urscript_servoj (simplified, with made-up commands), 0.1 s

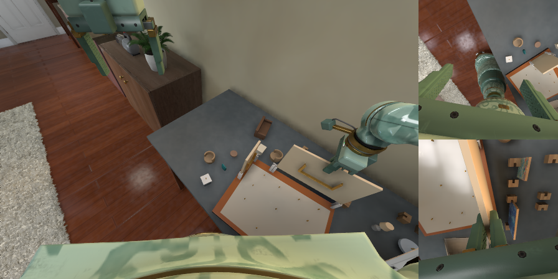R joints 113 87 -126 129 107 -92 20, 312 -386 206, -1 -2 -100, 78 -63 0, 8. L joints 134 32 -110 97 159 -110 94, 434 152 471, 0 0 -100, 0 -100 0, 110. Torso joints 410. Base. Head -2 54. Camera 116 -2 638, 59 -2 -80, -3 -100 0
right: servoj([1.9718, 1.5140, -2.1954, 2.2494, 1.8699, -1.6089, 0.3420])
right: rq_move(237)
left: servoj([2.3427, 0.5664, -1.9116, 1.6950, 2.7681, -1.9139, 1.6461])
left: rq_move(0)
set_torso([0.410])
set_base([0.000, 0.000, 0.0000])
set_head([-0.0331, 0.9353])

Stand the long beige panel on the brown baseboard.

right: servoj([1.9549, 1.5087, -2.2028, 2.2463, 1.8404, -1.5829, 0.3453])
right: rq_move(255)
set_base([0.000, 0.000, -0.0001])
